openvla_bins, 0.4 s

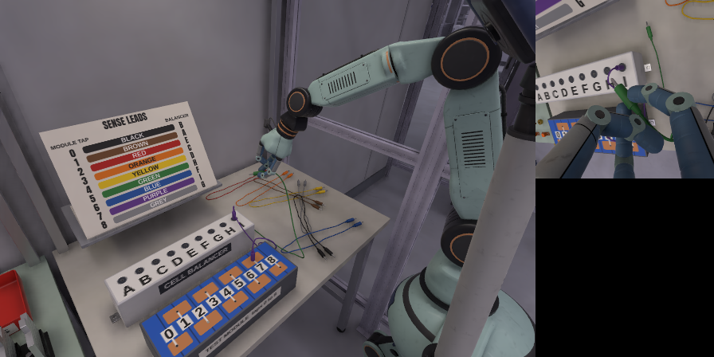R -25 -25 887, -48 68 55, 87 43 24, 21, tips 0 28 102, 11 6 144, -13 6 146. Base. Camera 742, 3 -84 -54

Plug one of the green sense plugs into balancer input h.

103 141 105 159 89 52 9 128 128 128 128 128 128 128 128 128 128 128 128
